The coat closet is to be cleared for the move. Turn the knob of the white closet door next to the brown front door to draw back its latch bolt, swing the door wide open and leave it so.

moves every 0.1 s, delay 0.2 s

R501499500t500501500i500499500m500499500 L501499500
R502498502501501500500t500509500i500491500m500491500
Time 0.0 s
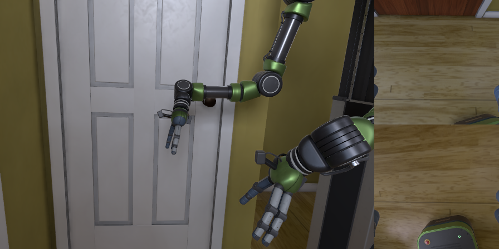C513 R489577491483596478485520597126t500425646i512574647m488574647e582514528 L541577383447584494496504600126t500575645i512426647m488426647e638517422

R503496505502502501500t500512500i500488500m500488500
R505493512504505501500t500511500i500489500m500489500
R508488520506509502500t500510499i500490499m500490499
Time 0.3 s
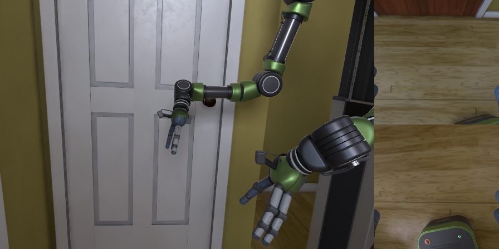C513 R489577491483596478485519597121t500430646i512568647m488568647e582515528 L541576382447584494496504600126t500575645i512426647m488426647e638517422

R510483529508513503500t500511500i500489500m500489500
R514479537511516503500t500511500i500489500m500489500
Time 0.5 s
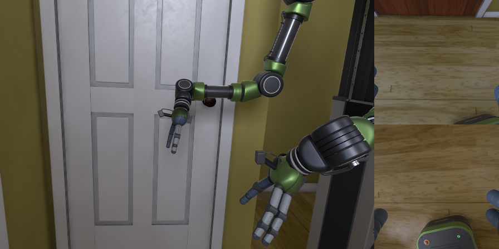C513 R490576492482596480487518597109t500436646i512562647m488562647e583515529 L541576382447584494496504600126t500575645i512426647m488426647e638517422

R515477542513519504500t500504500i500497500m500497500
R516475545514520504500t500515500i500488500m500488500
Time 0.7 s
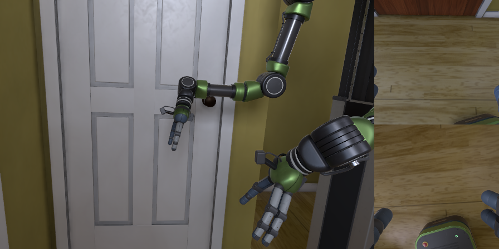C513 R491574496479597485492514599096t500442646i512556647m488556647e587516529 L541576382447584494496504600126t500575645i512426647m488426647e638517422

R517475545514521504500t500502500i500499500m500499500
R517475545514521504500t500515499i500488500m500488500
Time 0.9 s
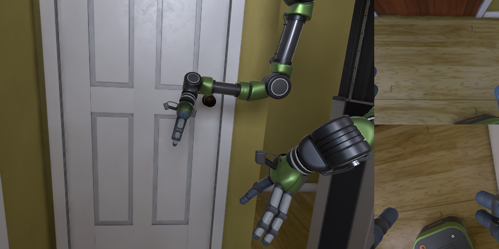C513 R493569505475597496505506600086t500448646i512551647m488551647e596517530 L541576382447584494496504600126t500575645i512426647m488426647e638517422

R517475545514521504500t500496500i500502500m500502500
R517475545515520504500
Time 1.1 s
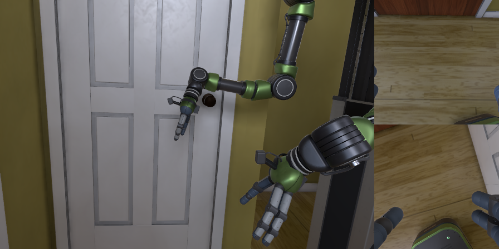C513 R495565512473596506516499599076t500454646i512547647m488547647e601517530 L541576382447584494496504600126t500575645i512426647m488426647e638517422

R517475545515520504500t500493500
R518475544515520504500
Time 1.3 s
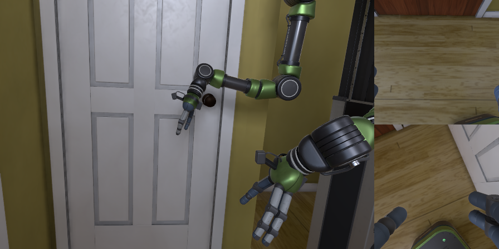C513 R498562520472595516527492596071t500456646i512544647m488544647e605517531 L541576382447584494496504600126t500575645i512426647m488426647e638517422

R518475543515521503500
R519475542515521503500
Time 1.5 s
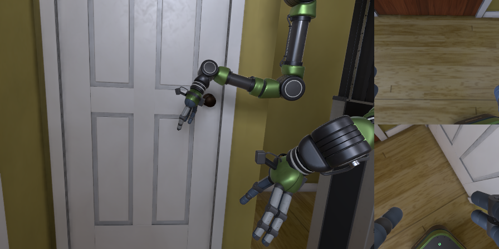C513 R500558527472592527538485591079t500451646i512547647m488547647e608517531 L541576382447584494496504600126t500575645i512426647m488426647e638517422

R519474542515521504500
R520474541515520504500
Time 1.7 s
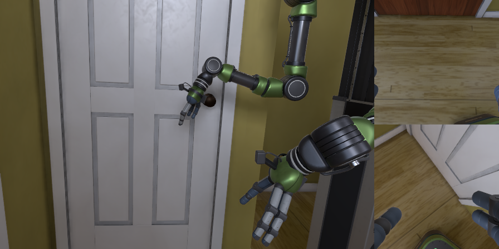C513 R502555533473590534546480587079t500451646i512548647m488548647e610517531 L541576382447584494496504600126t500575645i512426647m488426647e638517422

R520474540515520505500
R521474539515520504500
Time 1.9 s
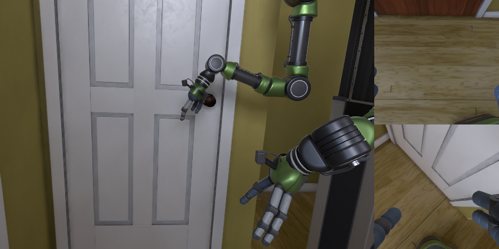C513 R504551540476586544556475579080t500451646i512548647m488548647e612517531 L541576382447584494496504600126t500575645i512426647m488426647e638517422

R522475538515521505500
R522475537515521505500
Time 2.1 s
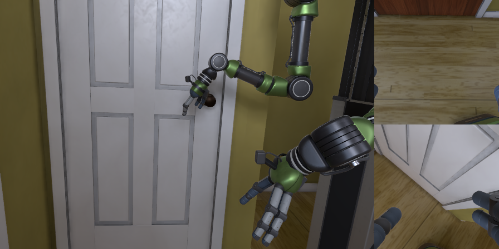C513 R507546547479582553565471570080t500451646i512548647m488548647e614517531 L541576382447584494496504600126t500575645i512426647m488426647e638517422

R523476536515521506500
R524476535515520506500
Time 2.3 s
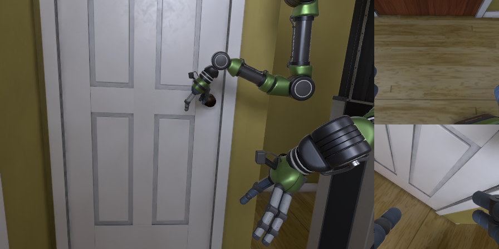C513 R510542553483577562573468560080t500451646i512548647m488548647e616517531 L541576382447584494496504600126t500575645i512426647m488426647e638517422

R526477535515520507500
R527477535515519508500
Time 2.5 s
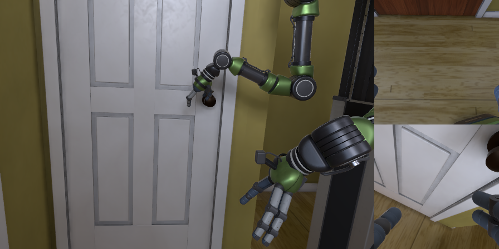C513 R514538559488571569580466549080t500451646i512548647m488548647e617517531 L541576382447584494496504600126t500575645i512426647m488426647e638517422

R527479534514517507500
R525482531513515507500
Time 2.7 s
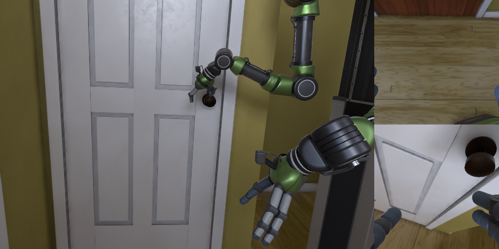C513 R517535565494565576586466537080t500451646i512548647m488548647e619516531 L541576382447584494496504600126t500575645i512426647m488426647e638517422

R521486525511512505500
R516491518508508504500
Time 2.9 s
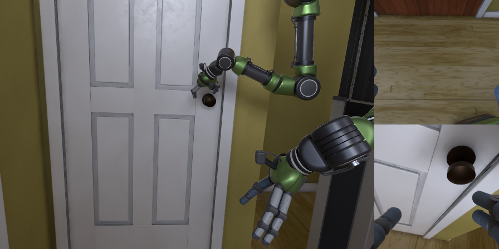C513 R521531571499559581591468525080t500451646i512548647m488548647e621516531 L541576382447584494496504600126t500575645i512426647m488426647e638517422

R511494511506505502500
hold
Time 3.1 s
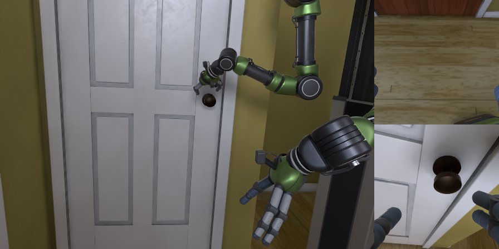C513 R525528576503554584594470516080t500451646i512548647m488548647e623516530 L541576382447584494496504600126t500575645i512426647m488426647e638517422

hold
hold
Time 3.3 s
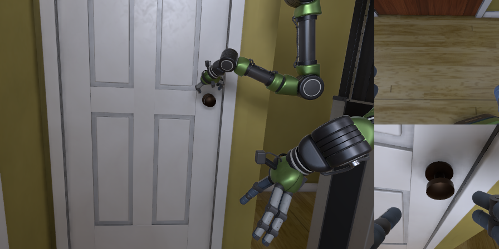C513 R527527578505551586595471512080t500451646i512548647m488548647e624515530 L541576382447584494496504600126t500575645i512426647m488426647e638517422

R501500501
hold
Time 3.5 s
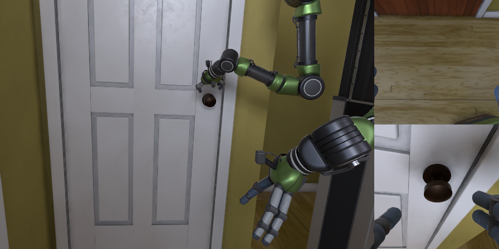C513 R527527579505550587595471511080t500451646i512548647m488548647e625515530 L541576382447584494496504600126t500575645i512426647m488426647e638517422

R501501502
R502505506
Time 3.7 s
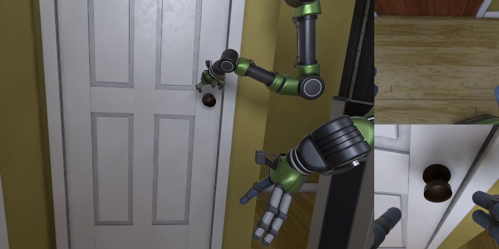C513 R527527579505549587595471511080t500451646i512548647m488548647e625515530 L541576382447584494496504600126t500575645i512426647m488426647e638517422

R504512513
R506523525
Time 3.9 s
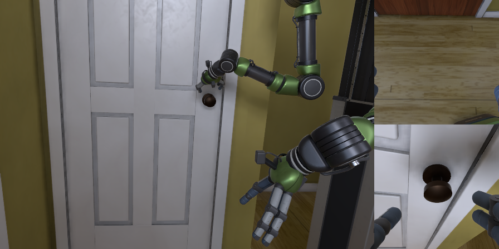C513 R527527579505549587595471511080t500451646i512548647m488548647e625515530 L541576382447584494496504600126t500575645i512426647m488426647e638517422

R508531535
R509536542499500501500
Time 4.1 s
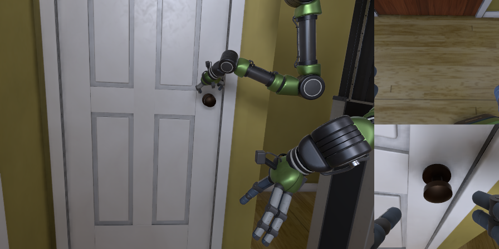C513 R527528580506549587595471511080t500451646i512548647m488548647e625515530 L541576382447584494496504600126t500575645i512426647m488426647e638517422

R509535544
R507530540
